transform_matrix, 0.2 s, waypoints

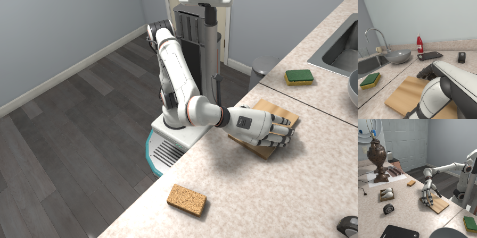R 95 483 37, -71 3 -71, -8 99 12, 136, tips 24 -15 175, 30 140 180, 7 153 176, -19 158 167, -39 153 142. Camera 625 625 671, -44 -47 -76, -63 77 -12
matrix: -0.704 -0.078 -0.706 0.095 -0.140 0.990 0.030 0.483 0.697 0.120 -0.707 0.037; gripper: 0.136; thumb: 0.024 -0.015 0.175; index: 0.030 0.140 0.180; middle: 0.007 0.153 0.176; ring: -0.019 0.158 0.167; little: -0.039 0.153 0.142

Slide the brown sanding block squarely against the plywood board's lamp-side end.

matrix: -0.728 -0.082 -0.681 0.110 -0.142 0.989 0.032 0.481 0.671 0.120 -0.732 0.058; thumb: 0.022 -0.029 0.168; index: 0.030 0.159 0.171; middle: 0.006 0.163 0.169; ring: -0.018 0.170 0.159; little: -0.039 0.164 0.132
